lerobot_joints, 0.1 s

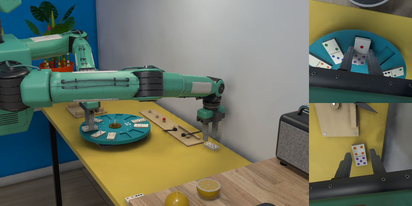R joints 91 24 -111 48 -75 75 -78, 790 -273 804, 0 1 -100, 99 17 0, 39. L joints 92 18 -102 123 85 -79 104, 385 0 827, 0 0 -100, 2 100 0, 29. Torso joints 541. Base. Camera -94 -1458 1461, 44 83 -33, 88 -47 0
{"right_j1.pos": 91.1, "right_j2.pos": 23.6, "right_j3.pos": -110.6, "right_j4.pos": 47.9, "right_j5.pos": -75.3, "right_j6.pos": 75.4, "right_j7.pos": -77.5, "right_grip.pos": 35, "left_j1.pos": 91.6, "left_j2.pos": 18.2, "left_j3.pos": -102.2, "left_j4.pos": 122.9, "left_j5.pos": 84.9, "left_j6.pos": -79.4, "left_j7.pos": 104.1, "left_grip.pos": 26, "t1.pos": 541.0, "forward.pos": 0.0, "left.pos": 0.0, "turn_left.pos": 0.0}

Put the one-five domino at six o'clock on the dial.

{"right_j1.pos": 90.7, "right_j2.pos": 24.1, "right_j3.pos": -110.6, "right_j4.pos": 47.7, "right_j5.pos": -75.4, "right_j6.pos": 75.1, "right_j7.pos": -78.3, "right_grip.pos": 35, "left_j1.pos": 91.1, "left_j2.pos": 18.2, "left_j3.pos": -102.7, "left_j4.pos": 122.7, "left_j5.pos": 84.1, "left_j6.pos": -79.1, "left_j7.pos": 104.0, "left_grip.pos": 14, "t1.pos": 541.0, "forward.pos": 0.0, "left.pos": 0.0, "turn_left.pos": 0.0}
